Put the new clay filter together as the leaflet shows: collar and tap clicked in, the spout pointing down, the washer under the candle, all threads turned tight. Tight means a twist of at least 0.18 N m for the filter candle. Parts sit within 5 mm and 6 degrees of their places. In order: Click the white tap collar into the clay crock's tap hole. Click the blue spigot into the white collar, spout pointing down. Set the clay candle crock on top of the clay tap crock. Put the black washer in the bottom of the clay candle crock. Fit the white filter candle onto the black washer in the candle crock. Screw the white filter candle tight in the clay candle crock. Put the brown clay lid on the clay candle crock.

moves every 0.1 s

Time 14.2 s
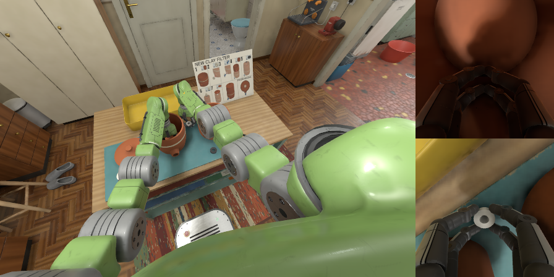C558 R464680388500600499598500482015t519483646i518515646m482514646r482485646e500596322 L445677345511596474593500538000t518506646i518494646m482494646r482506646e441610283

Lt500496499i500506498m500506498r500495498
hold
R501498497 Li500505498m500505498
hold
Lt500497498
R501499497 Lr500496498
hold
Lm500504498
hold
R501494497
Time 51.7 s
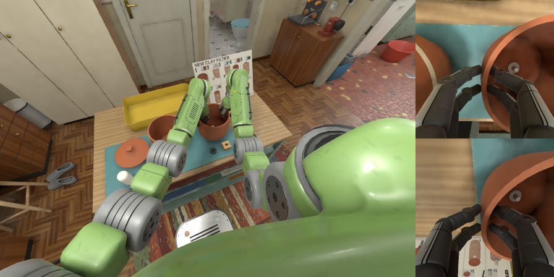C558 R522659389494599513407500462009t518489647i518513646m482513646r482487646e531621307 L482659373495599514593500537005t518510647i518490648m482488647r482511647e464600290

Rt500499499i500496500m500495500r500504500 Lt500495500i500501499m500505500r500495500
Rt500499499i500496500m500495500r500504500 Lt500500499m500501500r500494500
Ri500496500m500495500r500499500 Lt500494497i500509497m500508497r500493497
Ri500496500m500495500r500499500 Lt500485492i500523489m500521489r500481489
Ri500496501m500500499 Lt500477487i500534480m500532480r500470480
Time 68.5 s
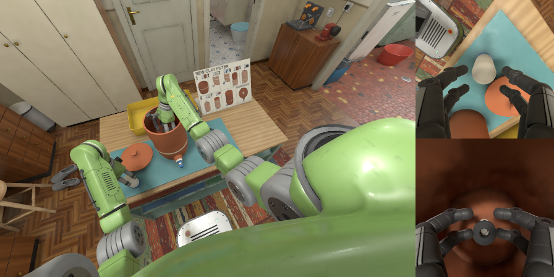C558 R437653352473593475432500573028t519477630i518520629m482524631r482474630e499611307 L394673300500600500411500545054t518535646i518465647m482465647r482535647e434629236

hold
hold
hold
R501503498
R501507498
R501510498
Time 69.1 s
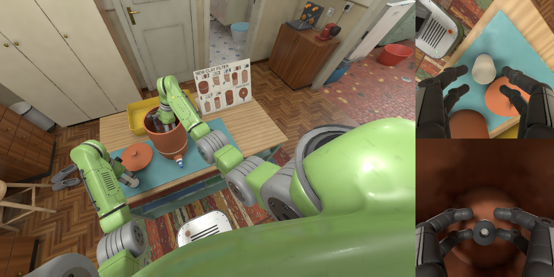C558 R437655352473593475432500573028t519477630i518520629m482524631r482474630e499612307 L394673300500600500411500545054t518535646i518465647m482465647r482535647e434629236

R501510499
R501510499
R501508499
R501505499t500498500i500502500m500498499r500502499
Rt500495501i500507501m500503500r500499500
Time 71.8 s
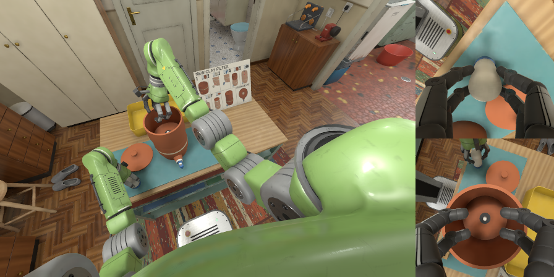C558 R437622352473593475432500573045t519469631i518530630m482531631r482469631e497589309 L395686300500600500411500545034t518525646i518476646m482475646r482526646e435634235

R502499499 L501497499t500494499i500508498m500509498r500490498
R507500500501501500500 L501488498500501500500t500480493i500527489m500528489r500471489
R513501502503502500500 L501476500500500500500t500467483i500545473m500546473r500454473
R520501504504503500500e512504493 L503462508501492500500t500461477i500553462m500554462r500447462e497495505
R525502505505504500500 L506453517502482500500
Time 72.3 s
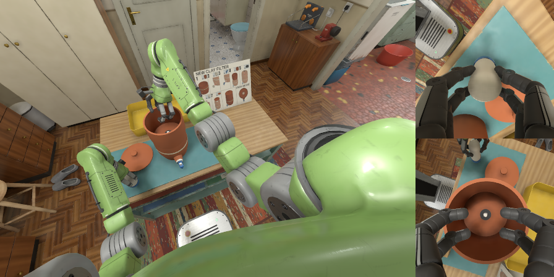C558 R442622353472594479434497575045t519469631i518530630m482531631r482469631e501590307 L395677300500600500409500542028t519521645i518478645m482478645r482522645e434632236

R530503505506506499500 L508446528503472500500m500552463
R534504506506506499500 L510445535503465500500
R538505506506507498500 L511444538504461501500
R539506505506507498500 L512444537505461501500
R540507504506507498500 L513443536506461501500
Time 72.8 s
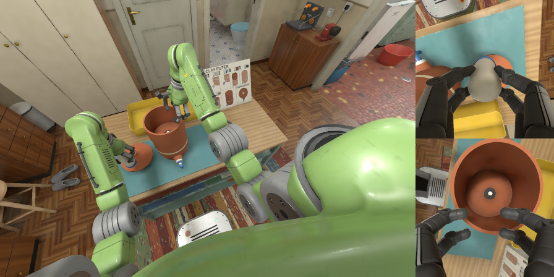C558 R458625357472596492443490581045t519469631i518530630m482531631r482469631e511596300 L399650318497600506401498483027t520521644i518478645m482478645r482522645e430620250

R540509504506506497500 L514443535506461501500
R539510502505506496500 L515443534506460501500
R539512502505506496500 L517443534507459501500
R539513502505506496500 L520444533508458500500
R538513502505506495500 L524447532508458499500
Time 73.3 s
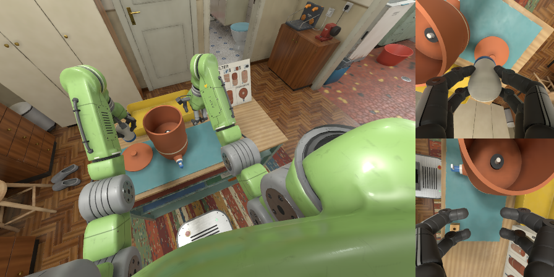C558 R479630359477597505451484586045t519469631i518530630m482531631r482469631e520604292 L407621336488599511437502422027t520521644i518478645m482478645r482522645e432597264

R538513500504506495500 L533453532507456497500
R537513500504506495500 L543463530505455494500
R536513499504505494500 L554478528502454491500
R534511499504505494500 L558492524498456488500
R529510499504504495500 L552510518495462488500
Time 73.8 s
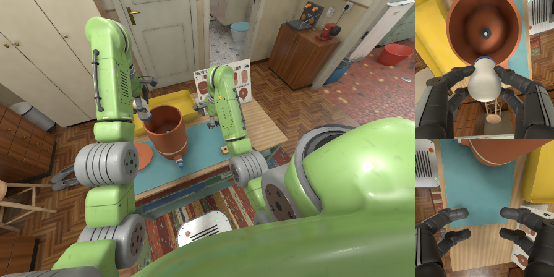C558 R497637360487598514459481589045t519469631i518530630m482531631r482469631e526610285 L430606352492599506512507401027t520521644i518478645m482478645r482522645e440576278

R524508499503504496500 L540524511495471490500
R518506498502503497500e505500492 L523538504497484494500e505522509
R513504498502502497500 L507546499499494497500e501531500
R506501497501501498500e501501498 L500550497e499536496
L498548497
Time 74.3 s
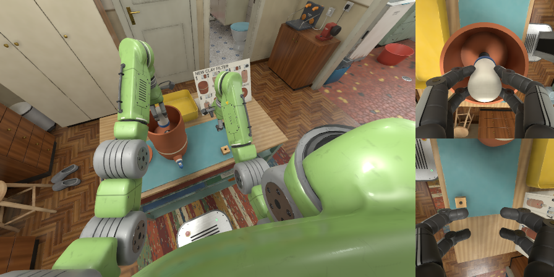C558 R506639360492598518462480590045t519469631i518530630m482531631r482469631e529611281 L441623355500600499539500408027t520521644i518478645m482478645r482522645e442584281

L499539499
L500531499
R500500499 L500517498
Lt498464479i501552463m501552463r501449463
L500499498i501552463m501552463r501449463
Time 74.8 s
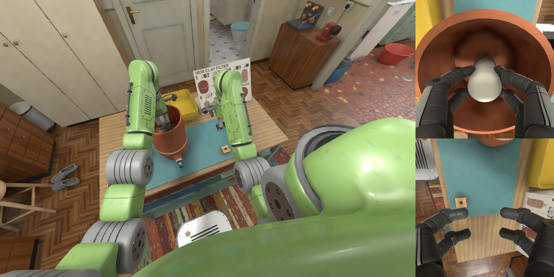C558 R506639360492598518462480590045t519469631i518530630m482531631r482469631e529611281 L441636355500600500539500408027t520521644i518478645m482478645r482522645e442594280

Li501552463m501552463r501449463
Li501552463m501552463r501449463
Li501552463m501552463r501449463
Li501552463m501552463r501449463
R499500499 Li501552463m501552463r501449463
R499500498 L499498498i502552463m502552463r502449463
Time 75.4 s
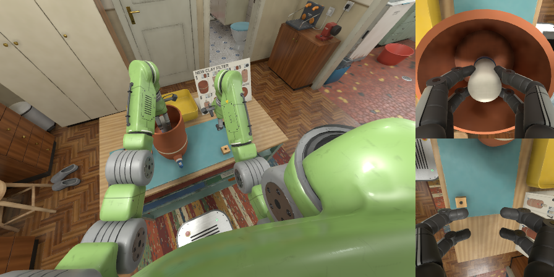C558 R506639360492598518462480590045t519469631i518530630m482531631r482469631e529611281 L441636355500600500539500408027t519521645i518478645m482478645r482522645e442594280

Li502552463m502552463r502449463
R499499498 Li502552463m502552463r502449463
Li502552463m502552463r502449463
Li502552463m502552463r502449463
L499500499i502552463m502552463r502449463
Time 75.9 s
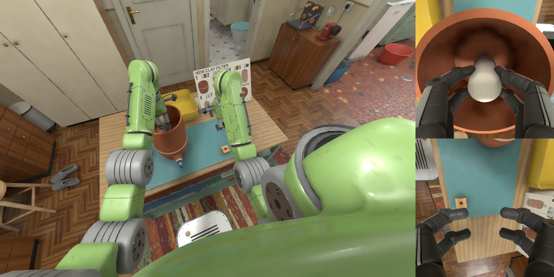C558 R506639360492598518462480590045t519469631i518530630m482531631r482469631e529611281 L441636355500600500539500408027t519521645i518478645m482478645r482522645e442594280

L499502499i502552463m502552463r502449463
L499505499i502552463m502552463r502449463
L499506499i502552463m502552462r502449463
L500506499i502552463m502552462r502449463
L500505498i502552463m502552462r502449463
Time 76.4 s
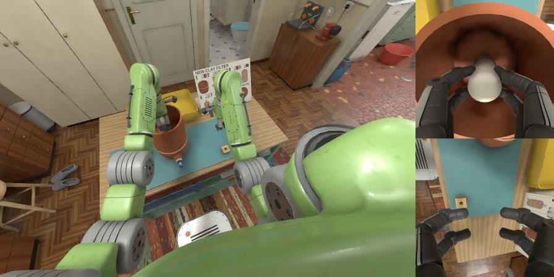C558 R506639360492598518462480590045t519469631i518530630m482531631r482469631e529611281 L441639355500600500539500408027t519521645i518478645m482478645r482522645e442596281

L500504498501513500500i502552463m502552462r502449463
L499501499501537500500i502551464m502552463r502448463e500494499
L499501499500556500500i502551463m502551463r502448463
L499501499500563500500i502552463m502552462r502449463
L499501499500563500500i502551464m502552463r502448463
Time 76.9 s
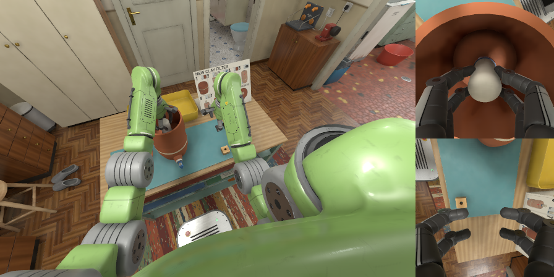C558 R506641360492598518462480590045t519469631i518530630m482531631r482469631e528612281 L441641356500600500463501407027t519521645i518478645m482478645r482522645e442595280

L499501499500563500500i502551463m502552463r502449463
L499501499500564500500i502551463m502552463r502448463
L499501499500564501500i502551463m502552462r502449463
L499501499500563501500i502551463m502552462r502449463e500498500
L499501499500563500500i502552463m502552462r502449463
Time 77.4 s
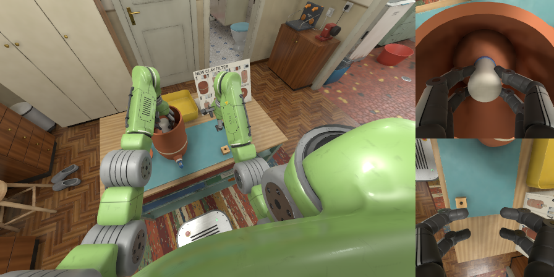C558 R506640360492598518462480590045t519469631i518530630m482531631r482469631e528611281 L441641356500600500400500494027t519521645i518478645m482478645r482522645e442590279

Re500500501 L499501499500563500500i502551464m502552463r502449463e499503501
L499501499500563501500i502551463m502552462r502449463e500502500
L499501499501563501500i502551463m502552462r502449463e500502500
L499501499500563500500i502552463m502552463r502449463e500501500
L499501499500563500500i502552463m502552463r502449463
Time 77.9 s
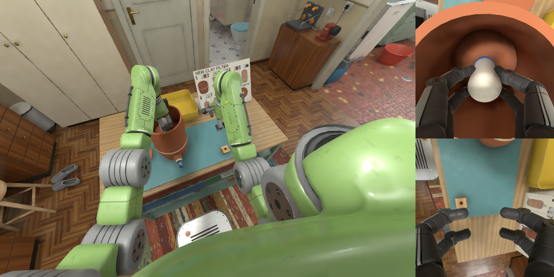C558 R506639360492598518462480590045t519469631i518530630m482531631r482469631e528611281 L441640356500600500451500587027t519521645i518478645m482478645r482522645e442590279

Re500499501 L499501499501563501500i502551463m502552462r502449463e500501500
Re500498501 L499501499501564501500i503552463m502552462r502449463e500504500
L499501499501563500500i503552463m503552462r503449463e500503500
L499501499500563500500i503551463m503552463r503449463e500500500
L499501499501563500500i503552463m503552463r503449463e500501500
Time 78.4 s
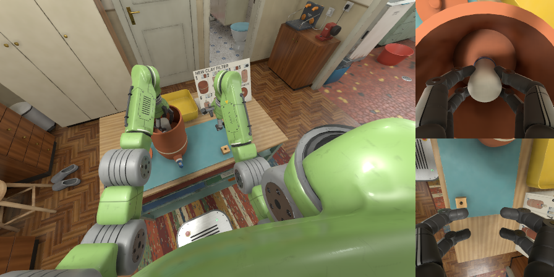C558 R506639360492598518462480590045t519469631i518530630m482531631r482469631e528610281 L441640356500600500557500582027t519521645i518478645m482478645r482522645e442590279

L499501499501563500500i503551463m503552462r503449463e500502500
L499501499501563500500i503552463m503552462r503449463e500502499
L499501499500563500500i503551464m503552463r503448463e500502500
L499501499500563500500i503551464m503552463r503448463
Re500499501 L499501499500550500500t498464479i503551464m503552463r503448463e499500500
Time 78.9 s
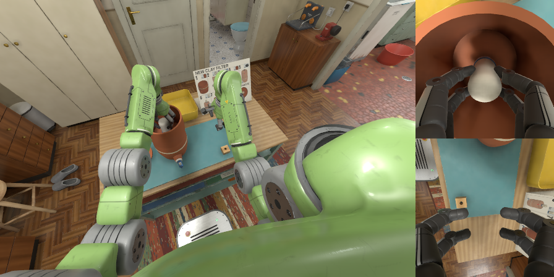C558 R506639360492598518462480590045t519469631i518530630m482531631r482469631e528610281 L441640356500600500599500486027t519521645i518478645m482478645r482522645e442589279

L499501499501527500500i503551463m503552462r503448463
Li503551463m503552462r503448463
Li503551463m503552462r503449463
Li503551463m503552462r503449463
Lt499480492i502530486m502531486r502469486
Lt500499500i500501500m500501500r500499500
Lt500501500i500499500m500499500r500501500
Lt500501500i500499500m500499500r500501500
Lt500501500i500499500m500499500r500501500
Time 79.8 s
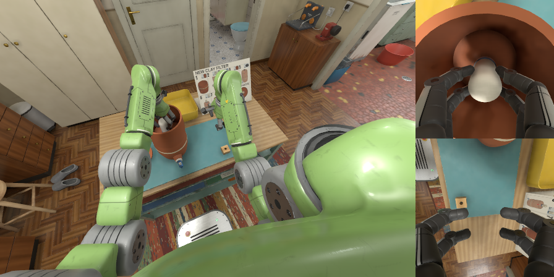C558 R506639360492598518462480590045t519469631i518530630m482531631r482469631e529610281 L441640356500600501596500472032t519524645i518476646m482475646r482526646e442589279

Lt500502500i500498500m500499500r500501500
Lt499509500i500491500m500491500r500507500
Lt499511501i500489501m500490501r500509501
Li500492501r500509501
Lt500503501m500497501r500504501
